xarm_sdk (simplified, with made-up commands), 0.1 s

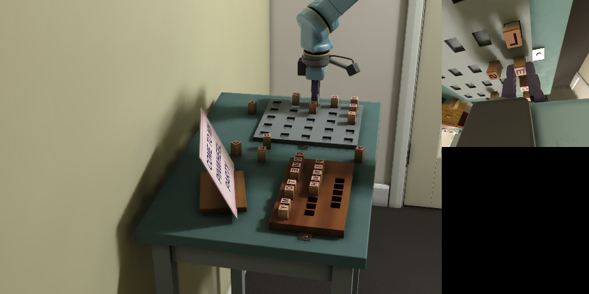R 584 -200 859, 0 0 -100, 1 -100 0, 16. Camera 405 1307 1516, 24 -85 -47, -97 -25 -4
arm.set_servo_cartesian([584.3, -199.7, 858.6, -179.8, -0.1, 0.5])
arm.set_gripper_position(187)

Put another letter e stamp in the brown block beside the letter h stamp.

arm.set_servo_cartesian([584.1, -199.1, 873.1, -179.8, -0.1, 0.2])
arm.set_gripper_position(74)
